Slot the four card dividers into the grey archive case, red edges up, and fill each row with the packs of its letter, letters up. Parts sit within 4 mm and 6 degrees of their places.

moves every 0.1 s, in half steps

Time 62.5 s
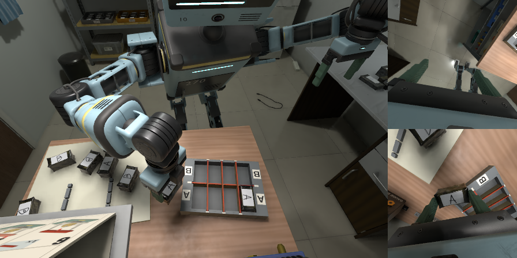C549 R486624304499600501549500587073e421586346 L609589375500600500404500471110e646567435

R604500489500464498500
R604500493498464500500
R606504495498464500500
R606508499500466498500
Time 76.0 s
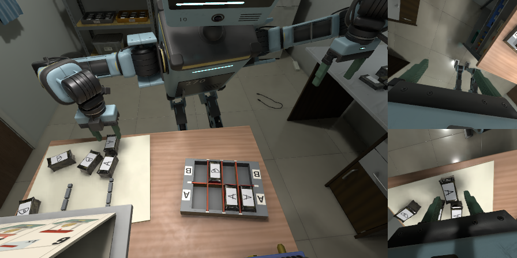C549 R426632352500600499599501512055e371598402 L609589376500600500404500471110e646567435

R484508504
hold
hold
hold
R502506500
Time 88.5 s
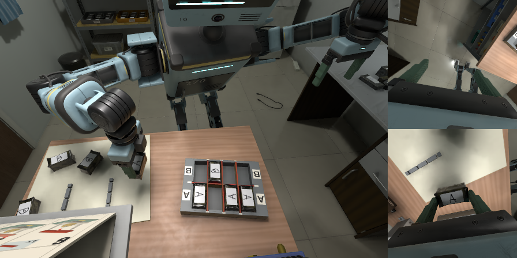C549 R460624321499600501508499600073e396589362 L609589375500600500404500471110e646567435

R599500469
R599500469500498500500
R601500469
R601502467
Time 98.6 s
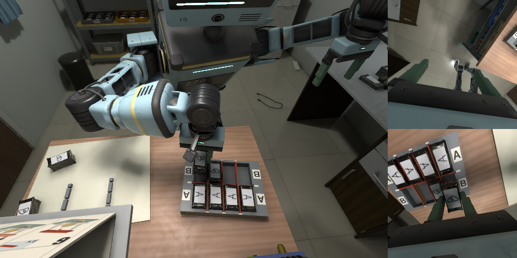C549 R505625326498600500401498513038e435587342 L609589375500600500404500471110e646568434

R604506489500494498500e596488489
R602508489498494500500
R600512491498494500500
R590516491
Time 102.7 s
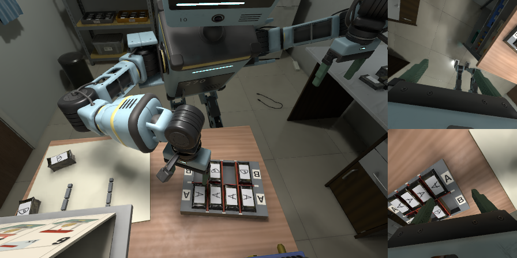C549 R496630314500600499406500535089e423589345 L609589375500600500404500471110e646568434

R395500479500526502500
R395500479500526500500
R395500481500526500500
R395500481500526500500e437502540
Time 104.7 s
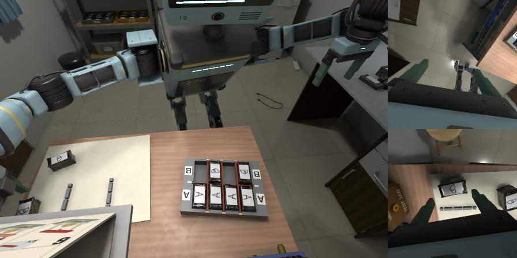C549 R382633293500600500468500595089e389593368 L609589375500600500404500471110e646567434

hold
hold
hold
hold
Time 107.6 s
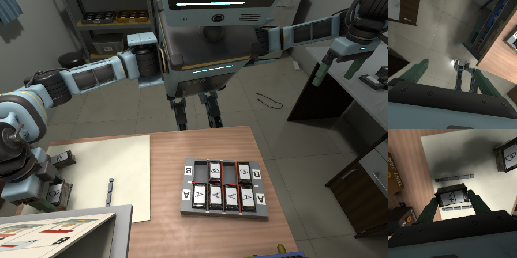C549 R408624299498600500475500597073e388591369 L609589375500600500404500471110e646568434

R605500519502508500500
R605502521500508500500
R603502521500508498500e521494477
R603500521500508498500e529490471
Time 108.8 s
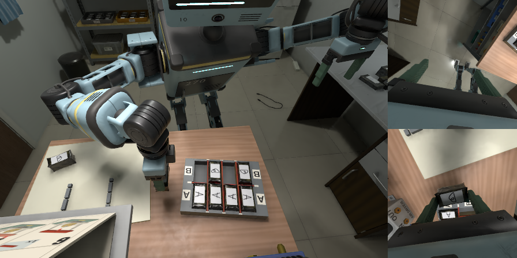C549 R480624313499600500496500600073e415587349 L609589375500600500404500471110e646568434

R601500521500508500500
R603504519500508500500
R603504519500508500500
R603506521500506500500
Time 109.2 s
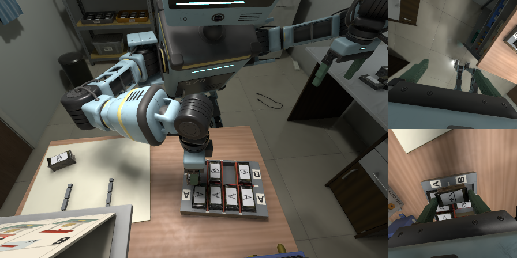C549 R503625318498600500502500600073e432586343 L609589375500600500404500471110e646568434

R601508521500506498500
R595512519500506498500
R588514517500504500500
R562518512500502500500
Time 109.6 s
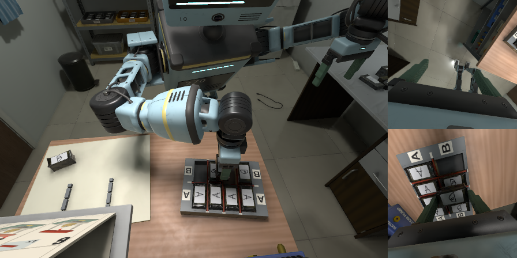C549 R524627322499600500506500600073e451586340 L609589375500600500404500471110e646568434

R534518507
R512510502
R504502500498502498500
hold
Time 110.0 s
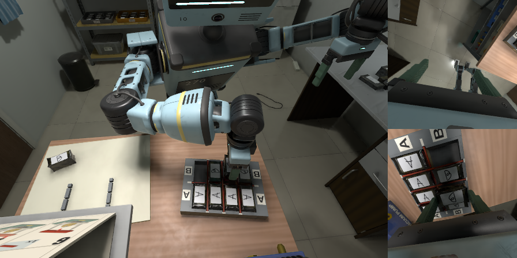C549 R528630323499600500507500600073e455587340 L609589375500600500404500471110e646568434

R500498500500500500500
hold
R500502500
R500510500e498498500
R500518502
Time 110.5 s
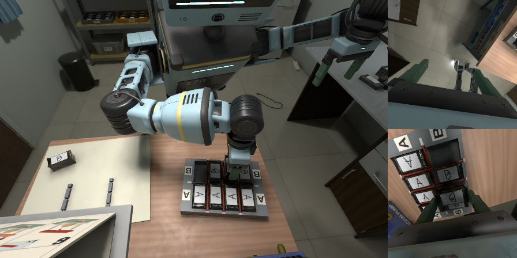C549 R529631323499600500507500600073e455587340 L609589375500600500404500471110e646568434

R500522502
R500526502498500500500
R500526500494500502500
R500524500490500502500
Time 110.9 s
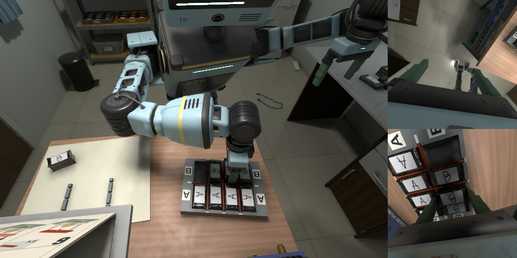C549 R528636323499600498507502600073e454589340 L609589375500600500404500471110e646568434

R500520502490500500500
R500514502492500500500
R500508500
hold
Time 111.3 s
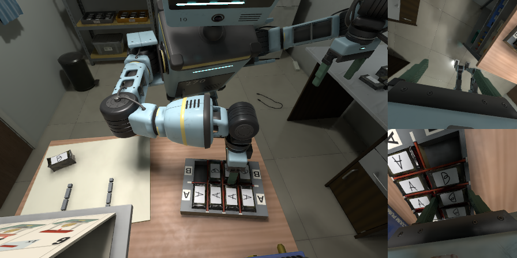C549 R529639323498600492507508599073e453590340 L609589375500600500404500471110e646568434

hold
R500498500
R500498500500500500510
hold
hold
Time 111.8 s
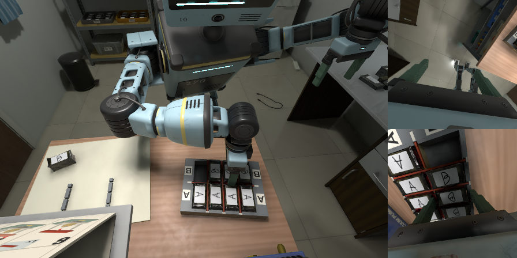C549 R529639323498600492507508599083e453590340 L609589375500600500404500471110e646568434

hold
R500498500
R500486500
R496470502
R474460503500504500500
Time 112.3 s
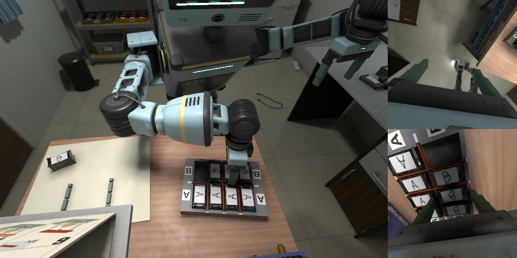C549 R528636323499600492507508599083e453588340 L609589375500600500404500471110e646568434

R448460504500508500500
R420472506500512500500
R400486509502516498507
R390496511502518498500
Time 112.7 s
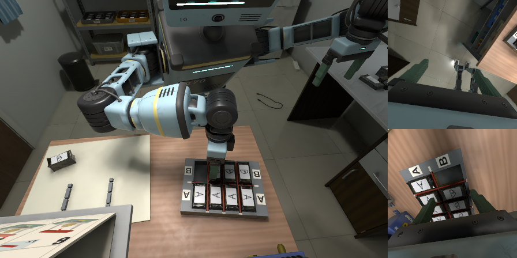C549 R512630325499600492516508598090e437586341 L609589375500600500404500471110e646568434

R388500511502520500500e397502527
R390500511502522500500e399500535
R390500511502522498500e399508543
R390502511502524498500e403510549
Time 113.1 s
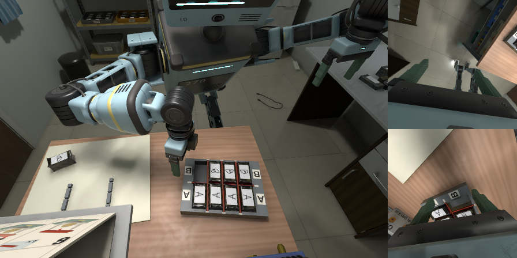C549 R488630327499600494531506595090e414588349 L609589375500600500404500471110e646568434

R390500511502524500500
R390500511504524500500
R392500509502526500500
R390500509502526500500
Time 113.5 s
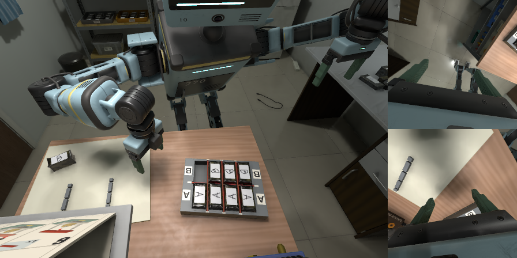C549 R463630329499600495549505587090e395591362 L609589375500600500404500471110e646568434

R390500511502526500500
R390500511502526500500
R390500511502526500500
R390502509502524498500
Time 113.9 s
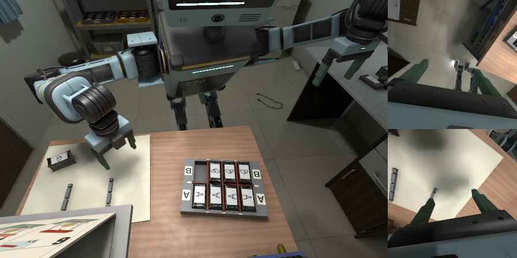C549 R439630332499600497565503576090e381594379 L609589375500600500404500471110e646568434

R390502509502524500500
R390502511502524500500
R392502511502522500500
R390502511502522500500
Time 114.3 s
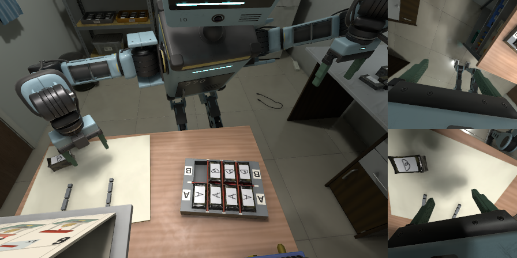C549 R414630334499600499578501563090e373597396 L609589375500600500404500471110e646568434

R390504509502520500500e482510554
R396506509502518500500e487512546
R404508509502514502500e491508538
R430510506500510502500e493506526
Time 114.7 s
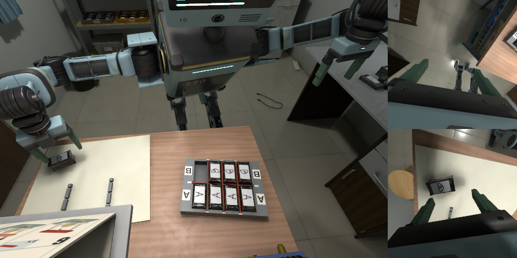C549 R391631336499600500586500552090e370599406 L609589375500600500404500471110e646568434

R458510505
R480506501
hold
R500500498500502500500
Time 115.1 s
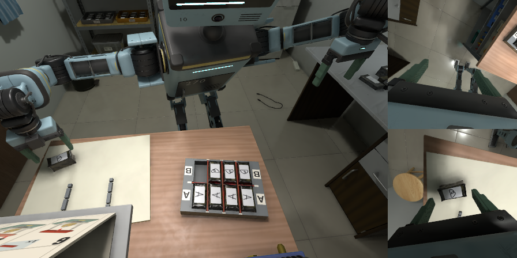C549 R385633336499600500587501550090e369599409 L609589375500600500404500471110e646568434

hold
hold
R502508500
R502516500
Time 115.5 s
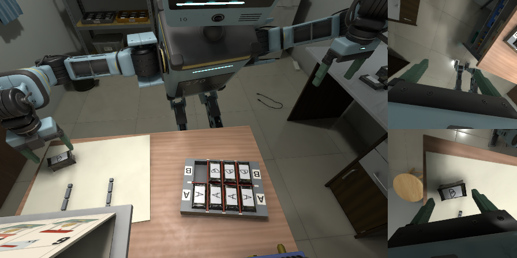C549 R386633336499600500587501549090e369599409 L609589375500600500404500471110e646568434

R500524500
R500526500
R502522500502500500500
R502514500
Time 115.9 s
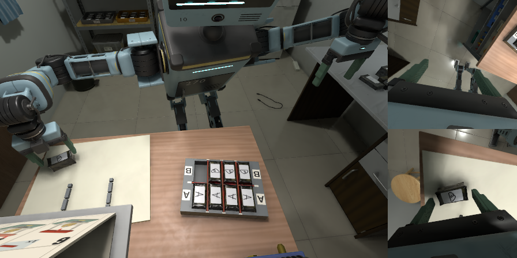C549 R386639336499600501587500549090e369599410 L609589375500600500404500471110e646568434

R500508500
R500506500
hold
hold
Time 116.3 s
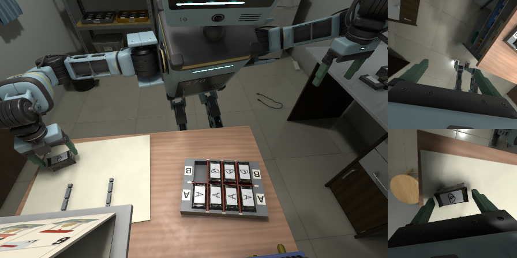C549 R386640336499600501587500549090e369599410 L609589375500600500404500471110e646568434

R500500500500500500481
hold
hold
hold
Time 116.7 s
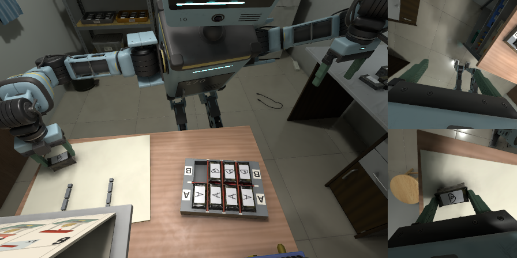C549 R386640336499600501587500549073e369599410 L609589375500600500404500471110e646568434

R500498500
R500486500
R500470500
R506450500500498500500
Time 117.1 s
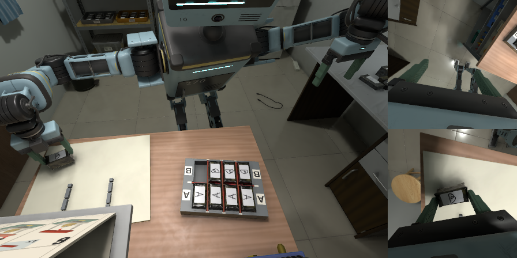C549 R386635336499600501587500549073e369599409 L609589375500600500404500471110e646568434

R516436498500496500500
R544442495500490500500
R574456492500484500500
R594476491500480500500
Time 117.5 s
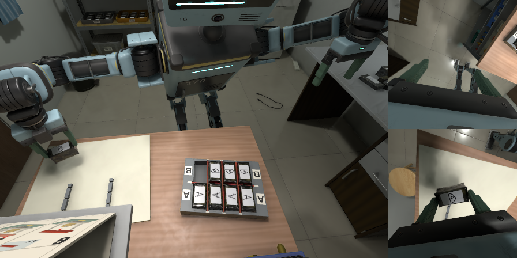C549 R395625335499600501583500556073e371597403 L609589375500600500404500471110e646568434

R604492491500478500500
R608500489500476500500
R606502489500474500500
R606500489500472500500
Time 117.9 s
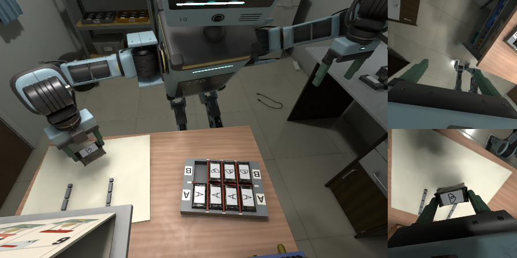C549 R421624333499600500570501572073e375595390 L609589375500600500404500471110e646568434

R608500489500472498500e534484431 Le500500500
R608500489500472498500e542480429
R606498489500472500500e546478431
R606502489500470500500e552484427
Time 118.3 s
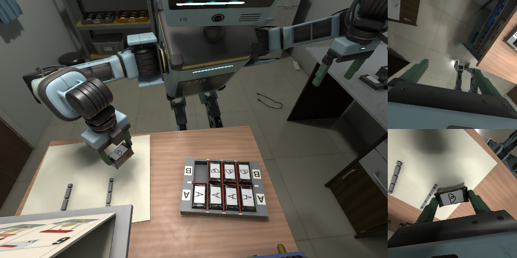C549 R442624331499600500555500584073e384591375 L609589375500600500404500471110e646568434

R606502489500470500500
R606502489500472498500
R606502489500472498500
R608502489500472500500
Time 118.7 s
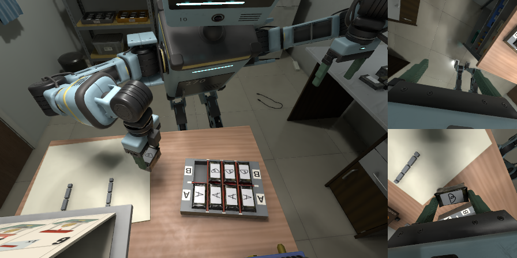C549 R469624328499600500532500595073e399589359 L609589375500600500404500471110e646568434

R608502489500474500500e584486440
R606504489500476498500e583486450
R604508489500476498500e585490456
R600512489500478500500
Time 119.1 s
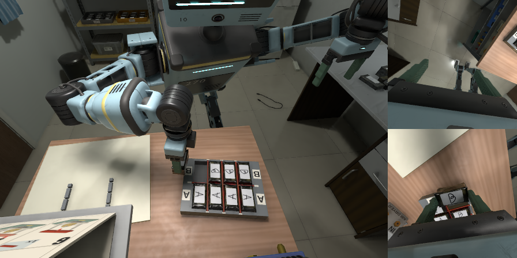C549 R493626326499600500514500599073e418587347 L609589375500600500404500471110e646568434

R592516491500482500500
R566520494500490498500
R536518497498494498500
R512510498
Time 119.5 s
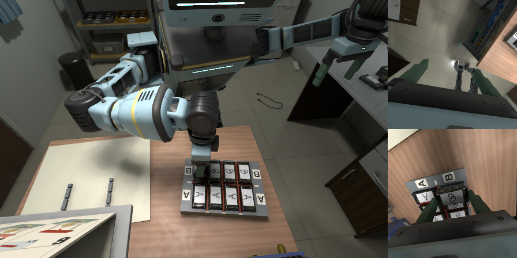C549 R505630325499600500506500600073e431588343 L609589375500600500404500471110e646568434

R504504500500500500500
hold
hold
R498508498
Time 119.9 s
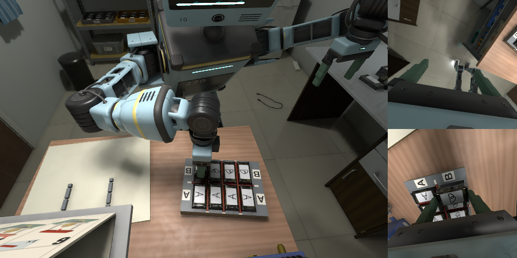C549 R505630325499600500506500600073e432588342 L609589375500600500404500471110e646568434

R500518496
R500524498
R500524500498500498500
R500524502494500500500
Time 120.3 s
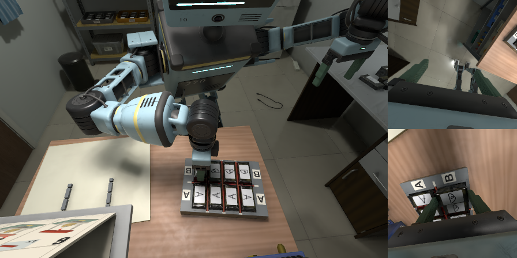C549 R505635324500600499507501600073e431590342 L609589375500600500404500471110e646568434

R500524502490500500500
R502520502490500500500
R500514500492500502500
hold
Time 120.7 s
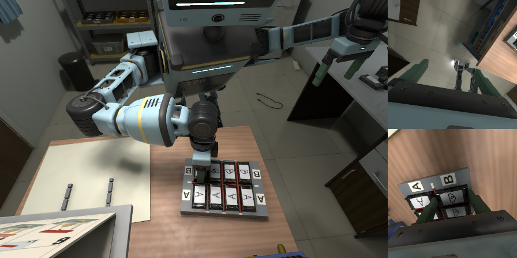C549 R505639325499600492506508600073e430592342 L609589375500600500404500471110e646568434

hold
R500500500
hold
R500500500500500500510
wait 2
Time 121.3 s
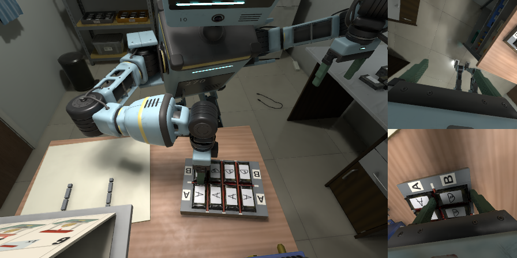C549 R505639325499600492506508600083e430592342 L609589375500600500404500471110e646568434

hold
R500498500
R500486500
R498468502
R494442514
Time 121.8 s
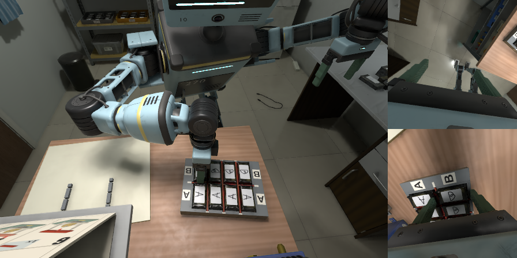C549 R505636325499600492506508599083e430590343 L609589375500600500404500471110e646568434

R483424530500500500527
R472424551e472458515 Le500500500
R462436571
R458450579e457458525
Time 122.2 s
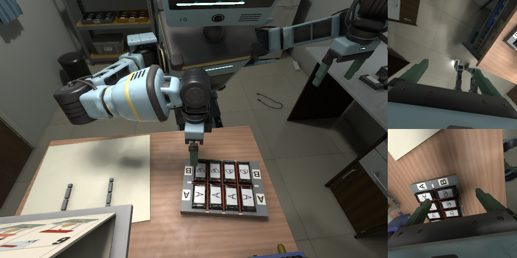C549 R500620335499600492506508599110e425582345 L609589375500600500404500471110e646568434

R458466577e455456529
R466478561
R479488539
R491498518
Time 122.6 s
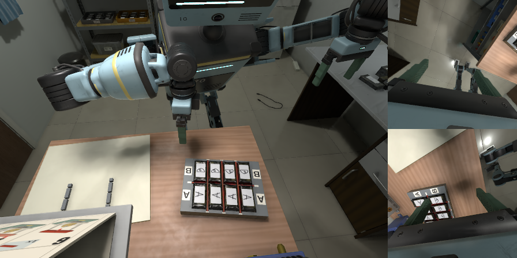C549 R492614348499600492506508599110e417576350 L609589376500600500404500471110e646568434

hold
R500500500
hold
hold
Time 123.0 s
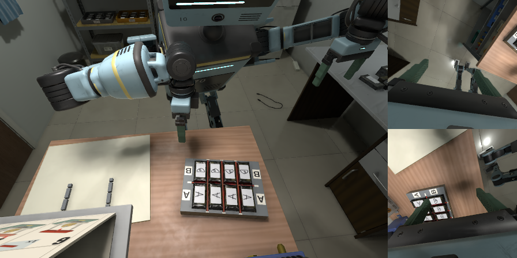C549 R492614349499600492506508599110e417576350 L609589375500600500404500471110e646568434

hold
hold
hold
hold
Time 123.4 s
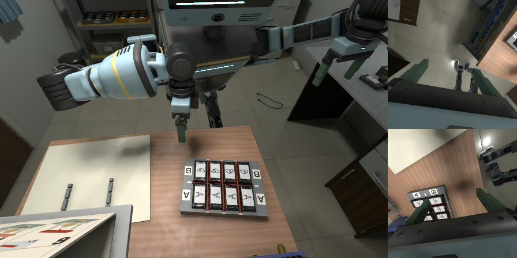C549 R492614349499600492507508599110e417576350 L609589375500600500404500471110e646568434

done
